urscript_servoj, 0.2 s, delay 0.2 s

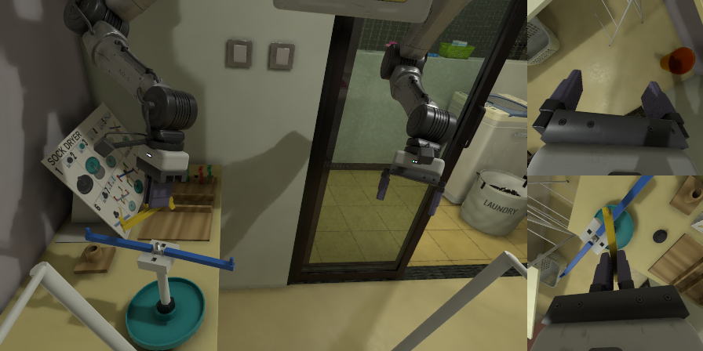R joints 15 57 -61 119 20 -70 -81, 354 -298 285, 33 -9 -94, -55 -83 -12, 10. L joints -46 -6 0 131 7 -56 146, 196 198 274, 48 -12 -87, -42 -90 -11, 94. Torso joints 758. Base. Camera 777 -31 645, -84 -13 -53, -20 98 8
servoj([0.2689, 0.9982, -1.0571, 2.0753, 0.3530, -1.2277, -1.4188]) # right
rq_move(227) # right
servoj([-0.8100, -0.0978, 0.0052, 2.2861, 0.1167, -0.9796, 2.5496]) # left
rq_move(0) # left
set_torso([0.758])
set_base([0.000, 0.000, 0.0000])

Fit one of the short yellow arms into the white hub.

servoj([0.3808, 0.9714, -1.1166, 2.0209, 0.3343, -1.1577, -1.6859]) # right
rq_move(254) # right
set_base([0.000, 0.000, 0.0003])
